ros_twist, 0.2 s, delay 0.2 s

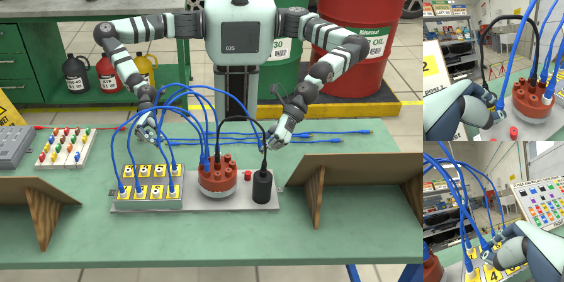R 580 -278 139, 66 62 -43, 73 -67 14, 3, tips 15 28 104, 14 49 105, 6 38 53, -9 36 47. L 625 40 152, -3 -67 -74, -100 4 0, 4, tips 13 -28 104, 14 -51 105, 5 -38 53, -8 -37 47. Base. Camera 1477 -88 856, -78 -2 -63, -1 100 -2

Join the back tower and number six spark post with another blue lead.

right_twist: {linear: {x: 0.056, y: -0.051, z: -0.027}, angular: {x: 0.31, y: -0.07, z: -0.32}}
right_gripper: {position: 0.000}
right_thumb: {thumb_x: -0.006, thumb_y: 0.004, thumb_z: 0.001}
right_index: {index_x: 0.000, index_y: 0.000, index_z: 0.000}
right_middle: {middle_x: 0.000, middle_y: 0.000, middle_z: 0.000}
right_ring: {ring_x: 0.000, ring_y: 0.000, ring_z: 0.000}
left_twist: {linear: {x: 0.081, y: -0.176, z: 0.040}, angular: {x: -0.36, y: 0.04, z: 0.06}}
left_gripper: {position: 0.000}
left_thumb: {thumb_x: 0.000, thumb_y: 0.000, thumb_z: 0.000}
left_index: {index_x: 0.000, index_y: 0.000, index_z: 0.000}
left_middle: {middle_x: 0.000, middle_y: 0.000, middle_z: 0.000}
left_ring: {ring_x: 0.000, ring_y: 0.000, ring_z: 0.000}
cmd_vel: {linear: {x: 0.000, y: 0.000}, angular: {z: 0.00}}
